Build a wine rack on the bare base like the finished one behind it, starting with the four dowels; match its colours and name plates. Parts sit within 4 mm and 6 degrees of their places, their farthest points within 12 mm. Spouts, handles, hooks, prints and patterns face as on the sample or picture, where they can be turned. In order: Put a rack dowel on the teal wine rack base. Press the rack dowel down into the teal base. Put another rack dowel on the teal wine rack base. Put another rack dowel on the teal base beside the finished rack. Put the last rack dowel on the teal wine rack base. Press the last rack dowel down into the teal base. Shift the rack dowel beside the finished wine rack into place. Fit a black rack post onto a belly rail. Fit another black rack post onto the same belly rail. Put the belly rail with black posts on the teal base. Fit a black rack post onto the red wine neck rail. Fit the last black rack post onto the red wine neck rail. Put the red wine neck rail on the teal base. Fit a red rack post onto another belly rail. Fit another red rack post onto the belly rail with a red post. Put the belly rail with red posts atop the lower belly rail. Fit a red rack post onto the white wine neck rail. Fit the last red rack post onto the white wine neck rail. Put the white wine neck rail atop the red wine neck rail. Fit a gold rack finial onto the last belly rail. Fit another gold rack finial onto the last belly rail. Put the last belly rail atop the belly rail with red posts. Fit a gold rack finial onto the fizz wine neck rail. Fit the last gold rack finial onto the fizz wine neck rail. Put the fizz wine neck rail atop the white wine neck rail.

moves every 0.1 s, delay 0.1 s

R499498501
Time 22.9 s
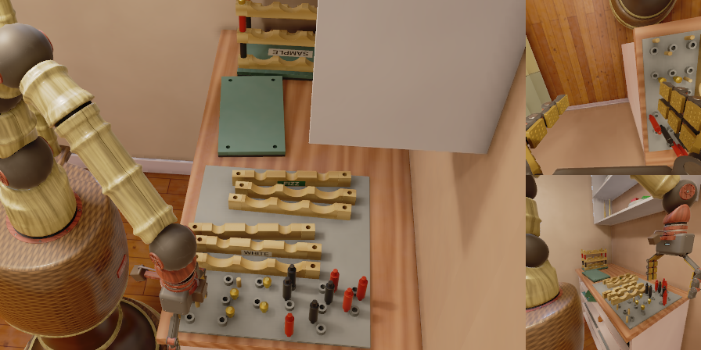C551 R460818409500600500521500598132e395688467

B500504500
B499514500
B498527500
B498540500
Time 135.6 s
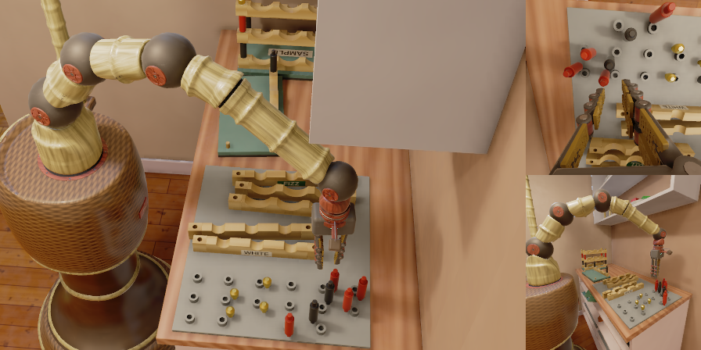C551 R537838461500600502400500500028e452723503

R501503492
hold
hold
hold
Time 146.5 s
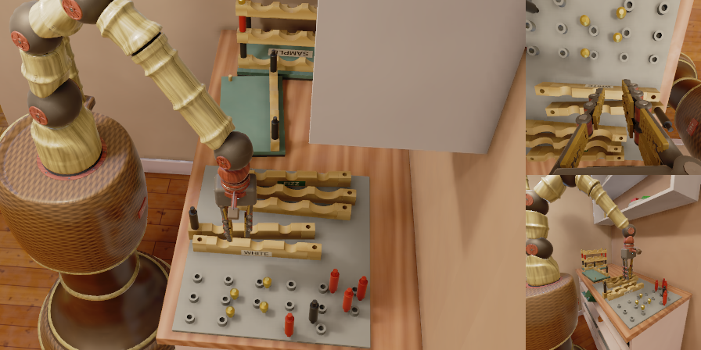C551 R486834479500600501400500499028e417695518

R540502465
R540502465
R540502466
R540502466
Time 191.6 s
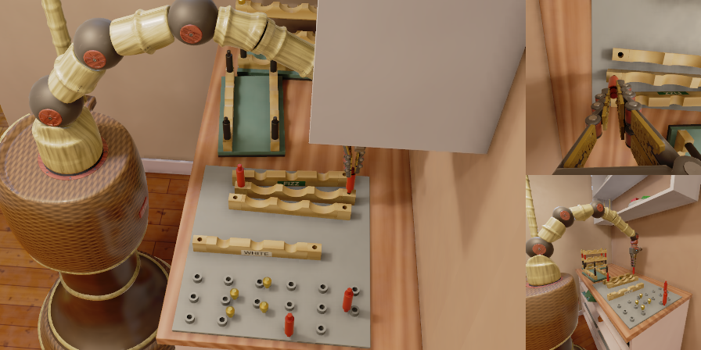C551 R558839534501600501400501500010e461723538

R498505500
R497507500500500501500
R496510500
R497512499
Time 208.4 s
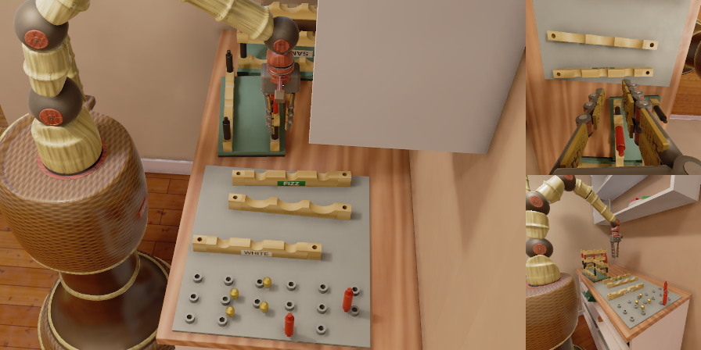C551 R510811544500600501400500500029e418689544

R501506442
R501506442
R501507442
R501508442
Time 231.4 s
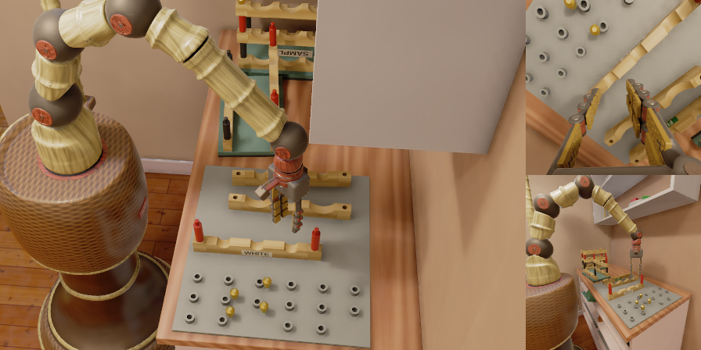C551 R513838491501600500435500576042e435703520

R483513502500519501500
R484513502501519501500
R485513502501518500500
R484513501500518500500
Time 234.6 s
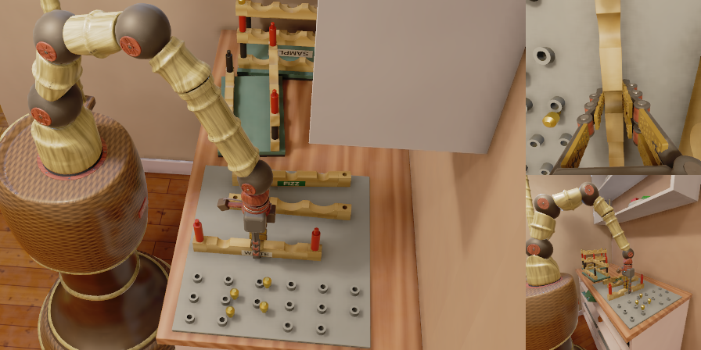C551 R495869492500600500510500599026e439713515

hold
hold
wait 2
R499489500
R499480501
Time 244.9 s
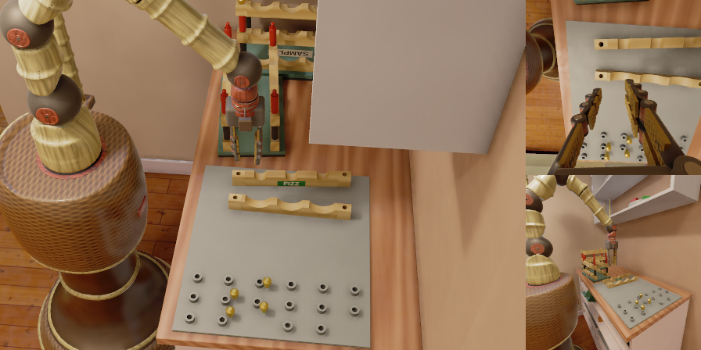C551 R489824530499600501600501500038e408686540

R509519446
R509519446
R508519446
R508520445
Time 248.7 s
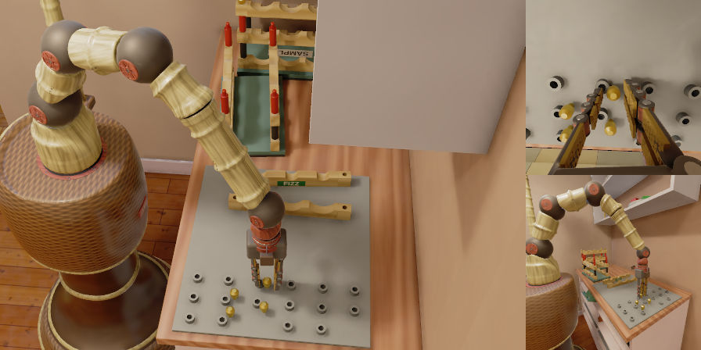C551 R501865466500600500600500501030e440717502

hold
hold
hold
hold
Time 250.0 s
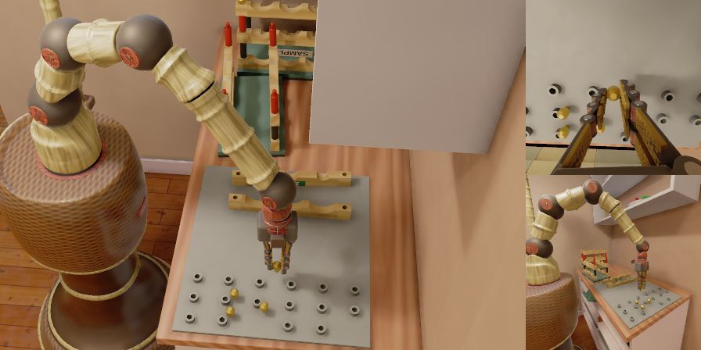C551 R509856474500600500600500501020e441713508

R534490537
R531492533
R525494525
R519495520
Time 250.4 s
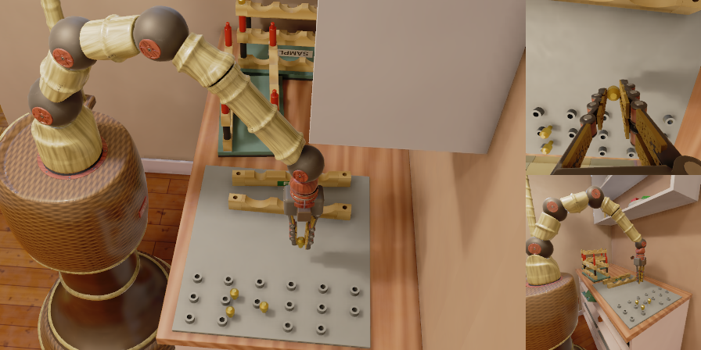C551 R524853489499600499600501501020e448715517

R521495522
R527493528
R533494534
R536495538
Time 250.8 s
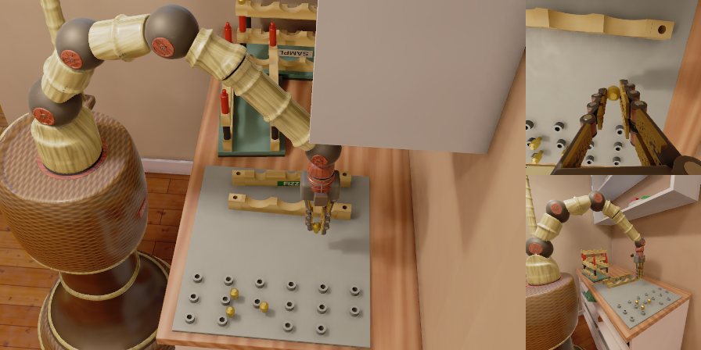C551 R534851500500600500600500501020e453718522

R536496537
R532498533501500499500
R523501524
R513503515
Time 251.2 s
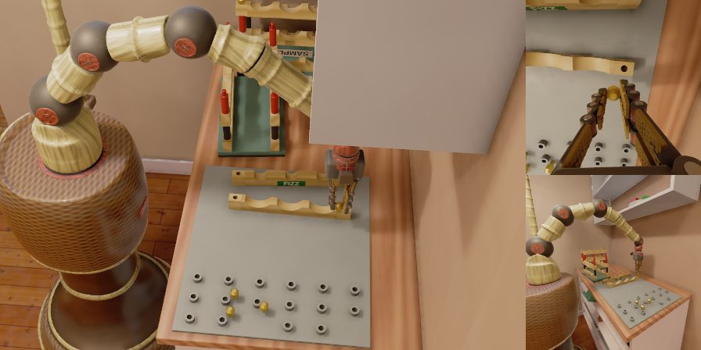C551 R550850515499600500600501501020e461725529

R505502506
hold
hold
hold
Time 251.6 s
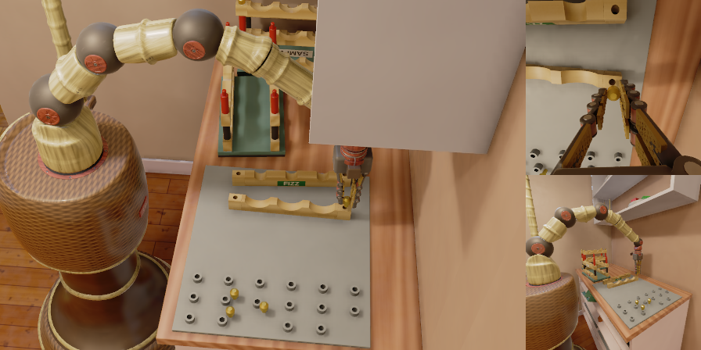C551 R554852519500600500600500501020e463727531

hold
hold
hold
R498498498
hold
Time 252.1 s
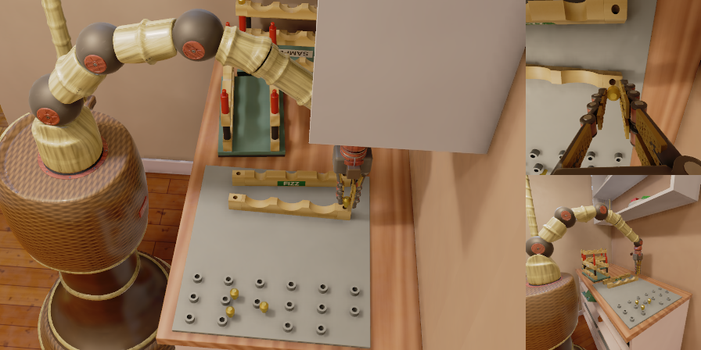C551 R554852519500600500600500501020e463728531

hold
hold
R498502504
R498506507
R498507506
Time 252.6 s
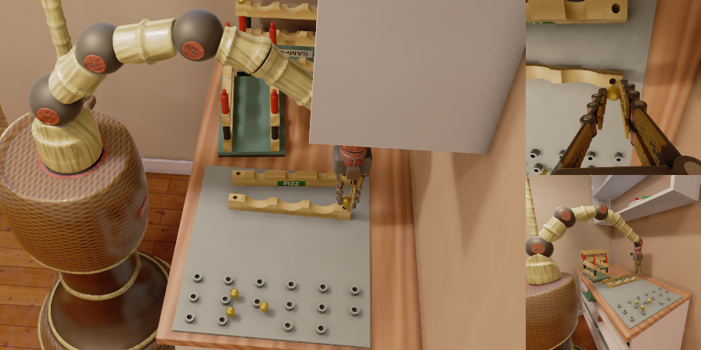C551 R554852519500600500600500500020e463728531

R499503502
R499502499
R498502499
R497504499
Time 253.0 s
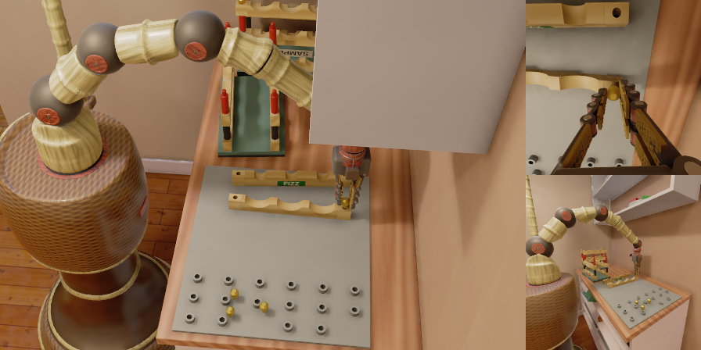C551 R553855521500600500600500500020e464729532

R497506500
R497509500
R497510500
R496512500
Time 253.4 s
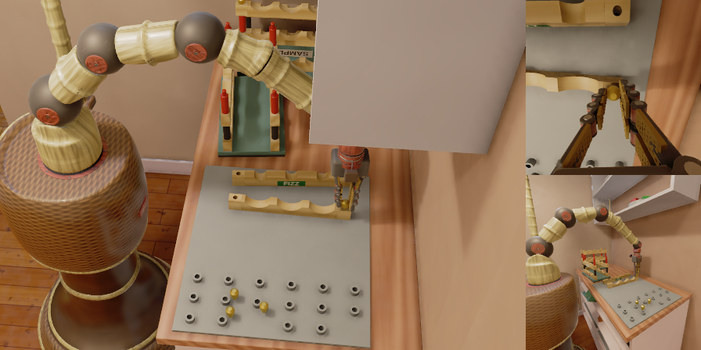C551 R553857521501600500600499500020e465730532

R496513500
R495514500501500502500
R494514500
hold
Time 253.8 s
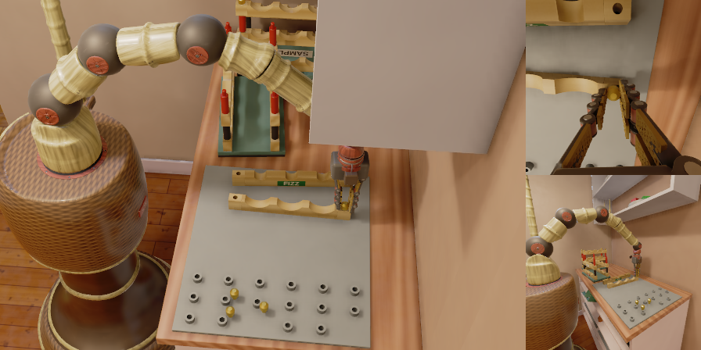C551 R553860521500600500600500500020e466732531

R493515500
hold
hold
R496506500500500501500
R498500499500500500511
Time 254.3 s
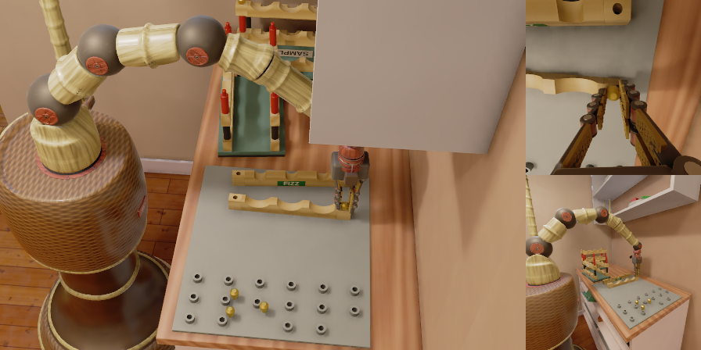C551 R553860521500600501600500500020e466732531

R498498499
hold
hold
hold
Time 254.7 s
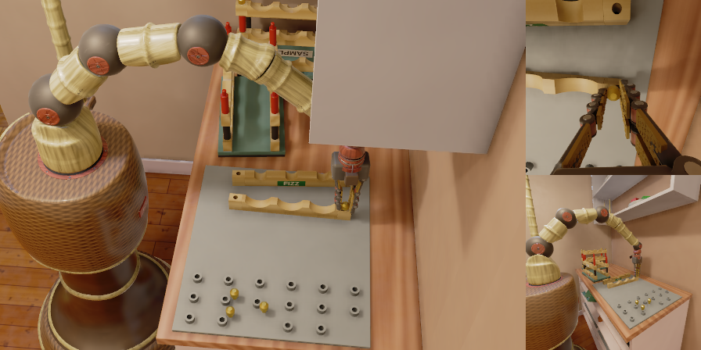C551 R553860521500600501600500500023e465731531

hold
R499497500500500500507
R499491500
R498485498
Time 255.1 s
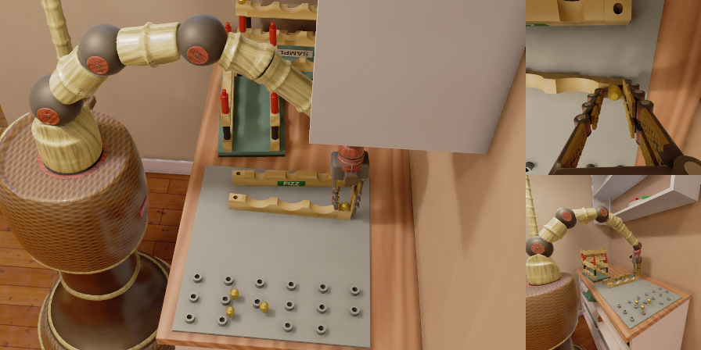C551 R553859521500600501600500500034e465731531

R492480493
R484478486
R473482476
R464487468
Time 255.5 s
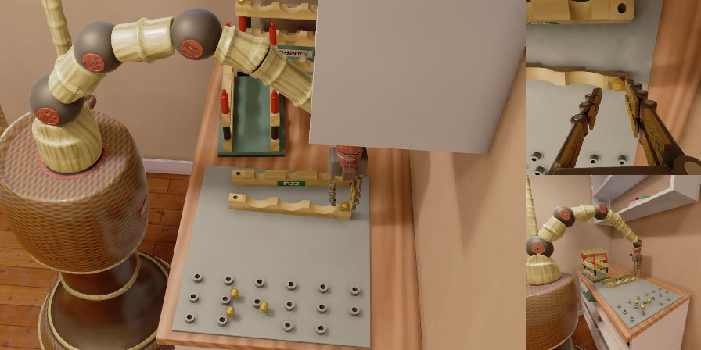C551 R550853518500600501600500500038e461725530

R460493465
R460496464
R459500464
R459500464
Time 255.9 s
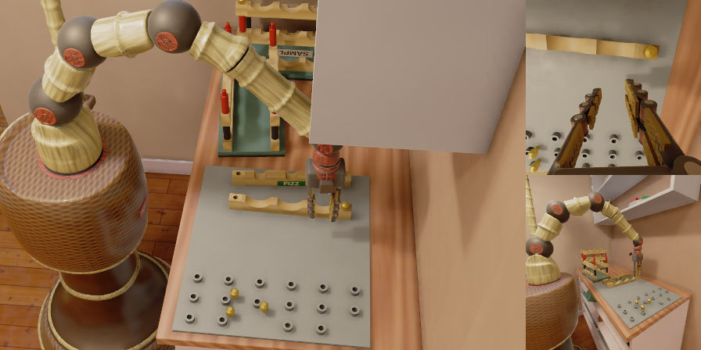C551 R535849504501600501600499500038e452716524

R459500464
R459501464499500501500
R459502464
R460502464
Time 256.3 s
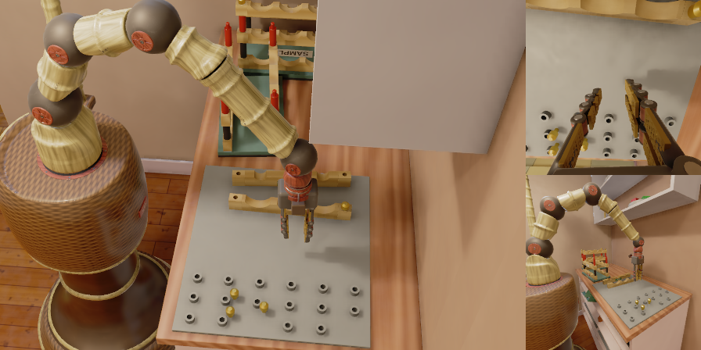C551 R517850489501600501600499500038e443711517

R460502464
R460502464
R459503465
R460504466
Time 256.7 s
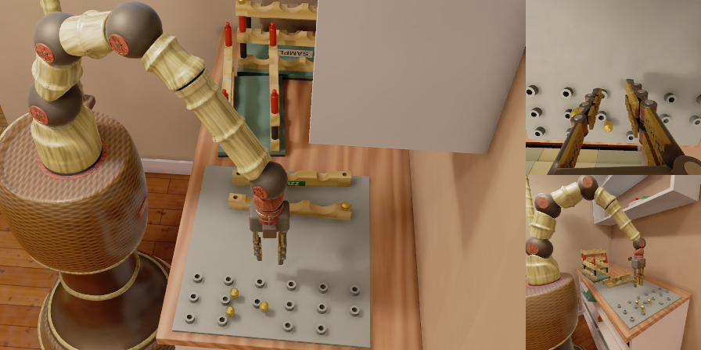C551 R500852474501600501600499500038e434708509

R462505468
R466506470
R475507478
R485507488
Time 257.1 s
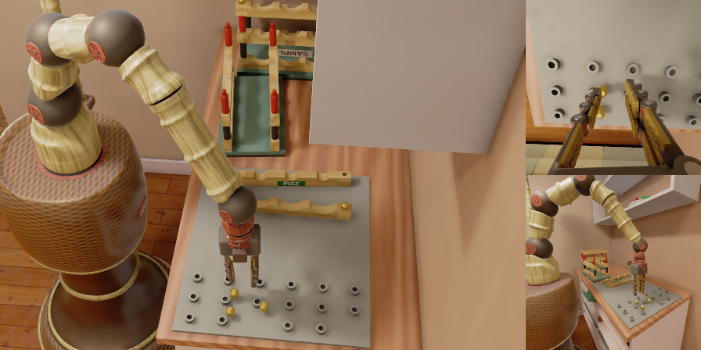C551 R484855460501600501600499501038e427707502

R493504496
hold
hold
hold
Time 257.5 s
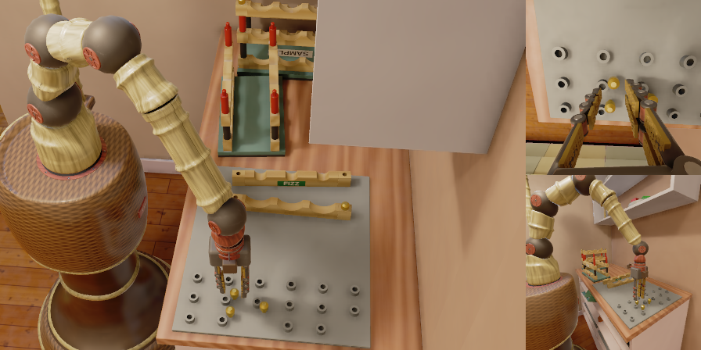C551 R480857456500600501600500500038e426708499

hold
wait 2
R500498502
hold
hold
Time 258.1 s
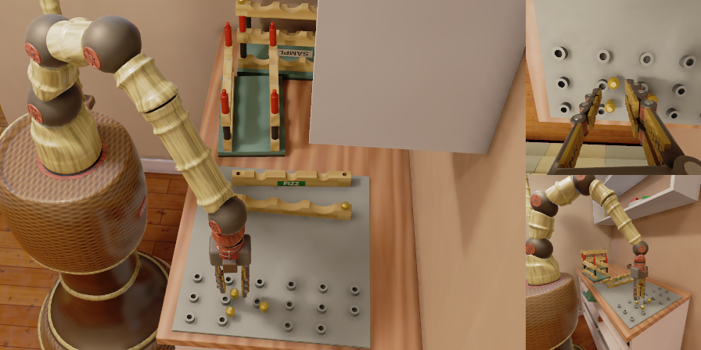C551 R481857456500600501600500500038e427708499

hold
R499506504
R499514506
R499519506
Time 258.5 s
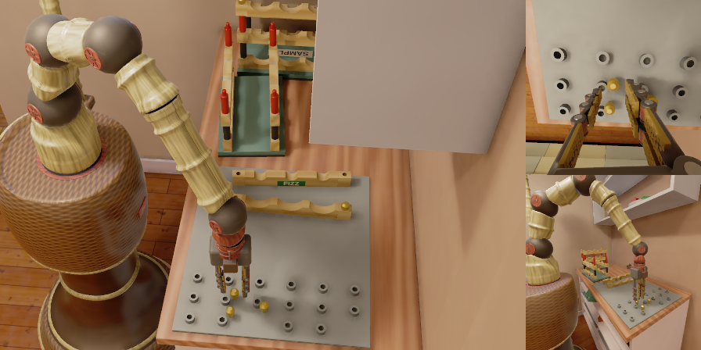C551 R481859457500600501600500500038e427708499

R499517503
R499510502
hold
hold
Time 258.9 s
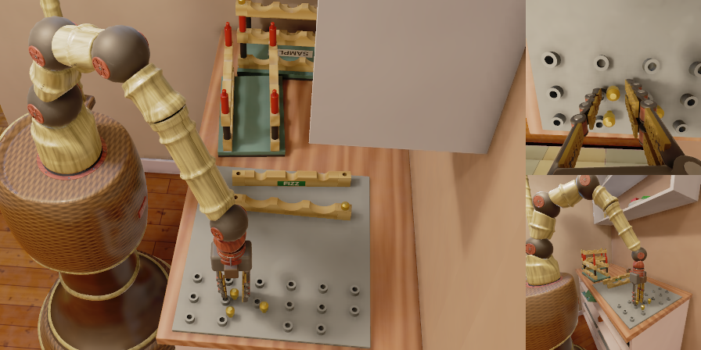C551 R481865458500600501600500500038e430713498

R499498501500500500462
hold
hold
hold
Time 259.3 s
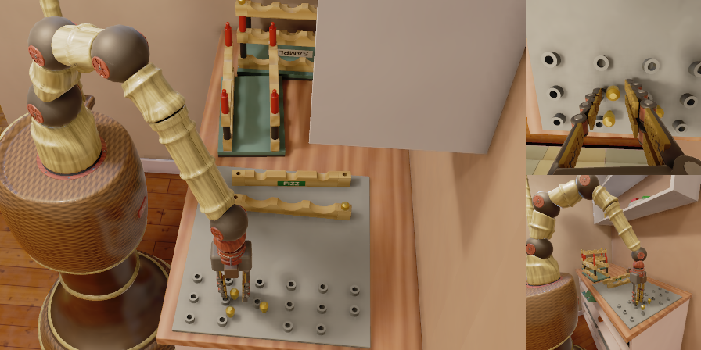C551 R481865458500600501600500500035e430713498

hold
hold
hold
hold
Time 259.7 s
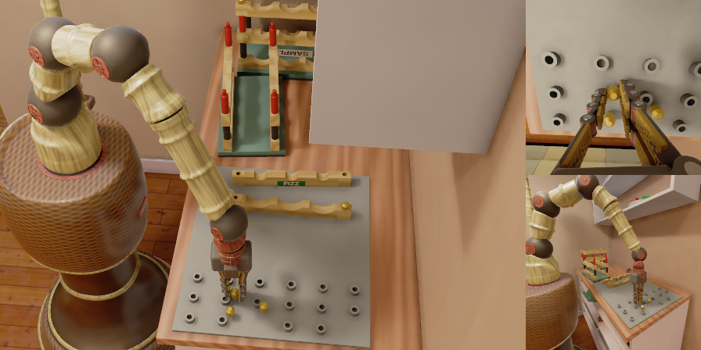C551 R481865458500600501600500500020e430713498

hold
hold
R499490501
R499483502
R499480507
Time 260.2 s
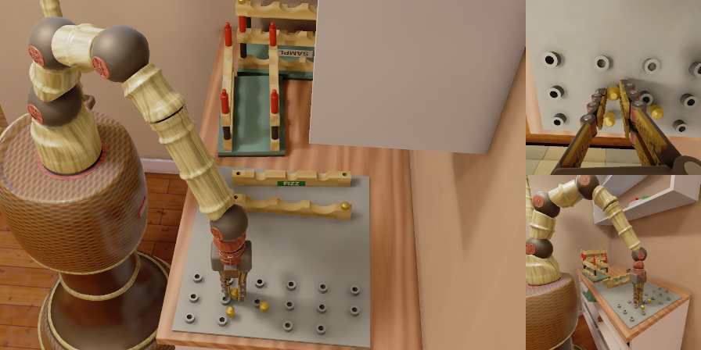C551 R481864458500600501600500500020e430712498

R499482514
R499485527
R499486539
R499488548
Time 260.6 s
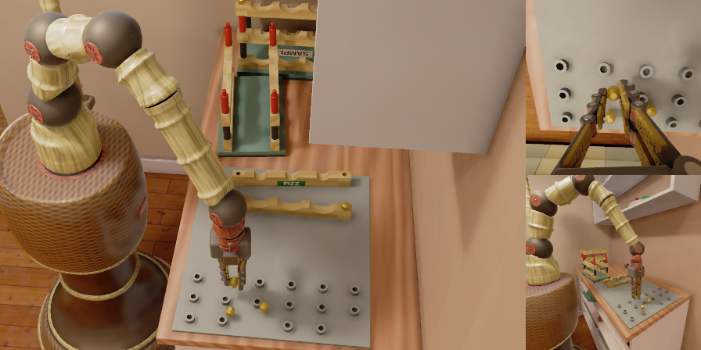C551 R481857464500600500600500500020e426706503

R499489551
R498492550
R498493544
R499494535
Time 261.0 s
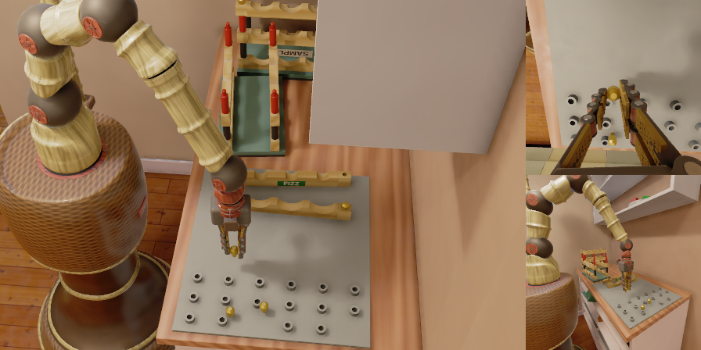C551 R480853485500600500600500500020e424701515

R499495528
R499496530
R499495537
R498494546
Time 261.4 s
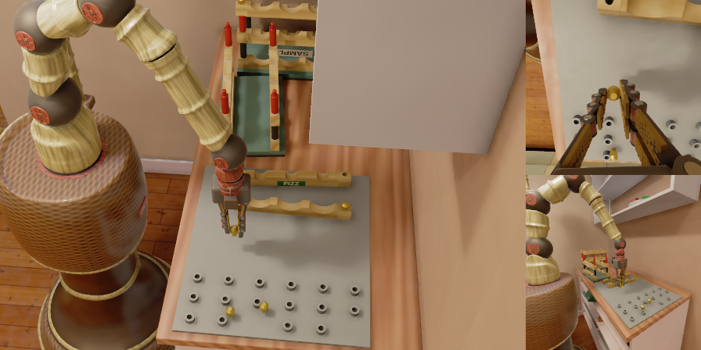C551 R480852498500600500600500500020e422698522

R498494551
R499496550
R499498545
R499502532
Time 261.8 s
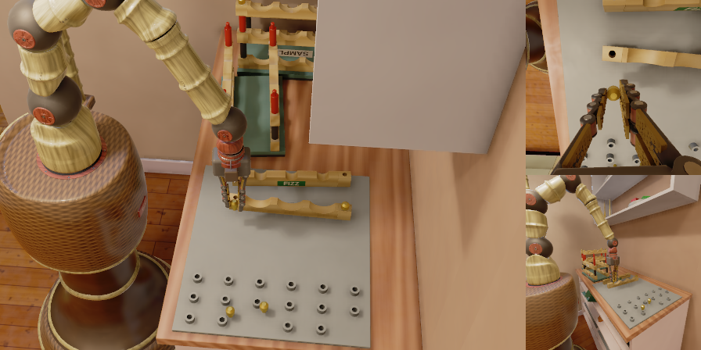C551 R480850519500600499600500500020e420695533

R499504519
R500503508
hold
hold
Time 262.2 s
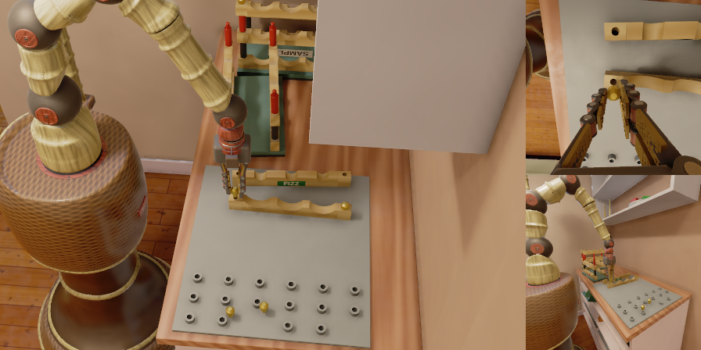C551 R480852529500600500600500501020e421696537

hold
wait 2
R498498499
R498499498
hold
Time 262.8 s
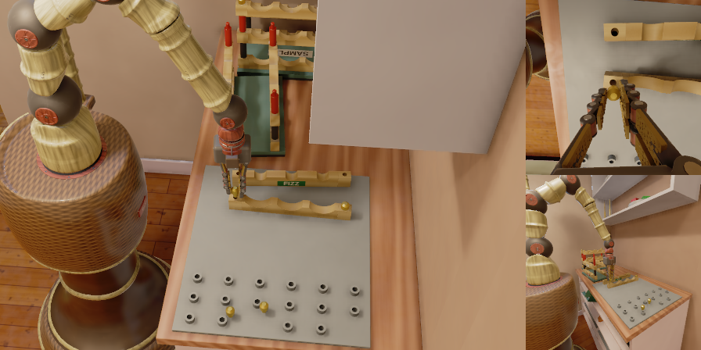C551 R480852529500600500600500500020e421696537

hold
R499498499
hold
R499500501500500499500
R498505505500500498500
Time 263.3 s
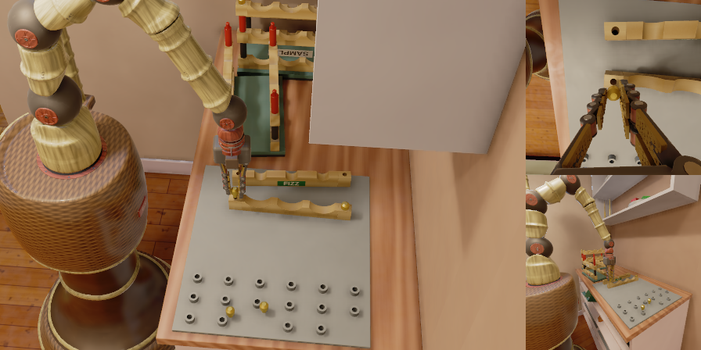C551 R480852529500600500600500500020e421696536

R498507506501500498500
R498505503
R500502500
R499502499
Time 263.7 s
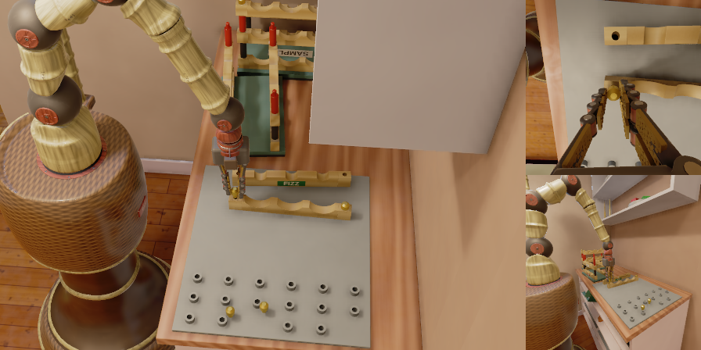C551 R480855531502600501600498500020e422697537

R498504500
R498506500
R497509500
R497511500
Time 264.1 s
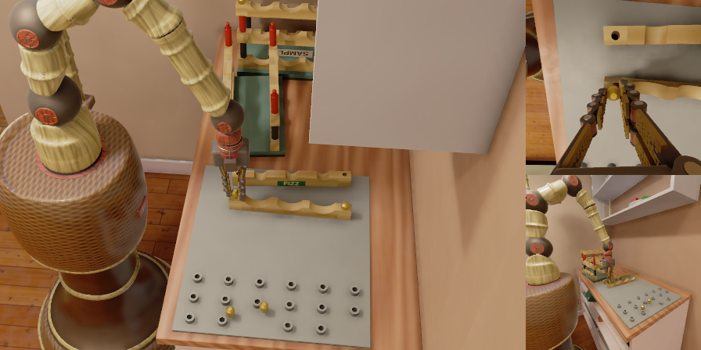C551 R480857531502600501600498500020e424698537

R497513500500500501500
R496514500
R495512500
hold
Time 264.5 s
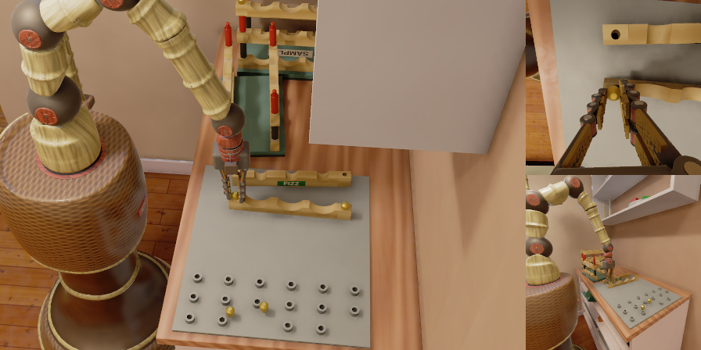C551 R480860531502600501600498500020e426700536

hold
R497504500
R499500500500500500511
R499499500
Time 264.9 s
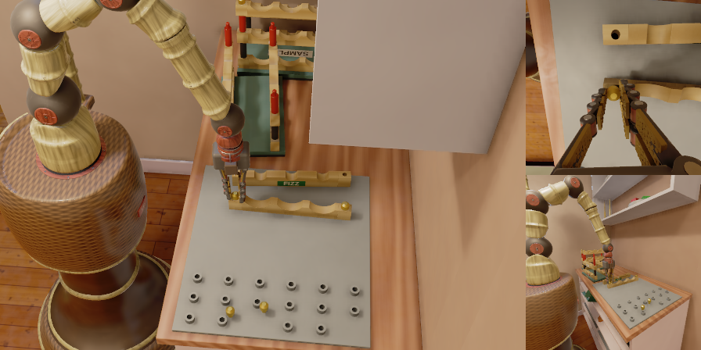C551 R480860531502600501600498500020e426700536

hold
R498498499
hold
hold
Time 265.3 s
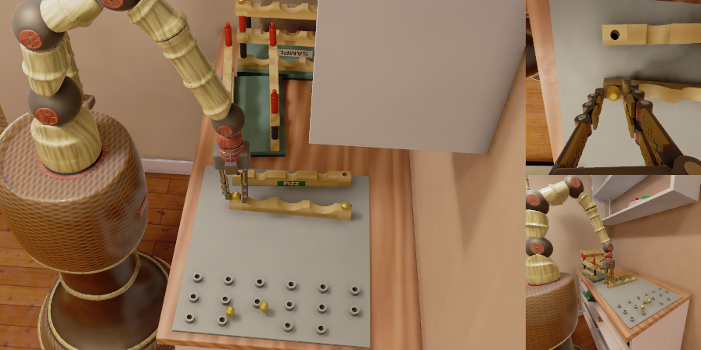C551 R480859531502600501600498500031e426700536

R499498500500500500511
R499492500500499500500
R500484499500496500500
R501480499500490500500
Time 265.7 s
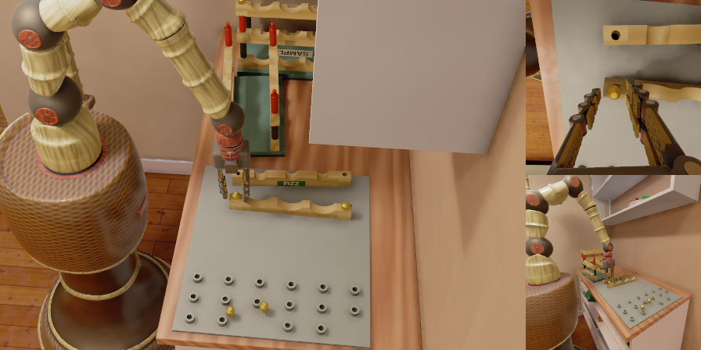C551 R480858531502600501600498501042e425699537

R504480498500484500500
R509483498500481500500
R514486497500481500500
R517491497499481500500
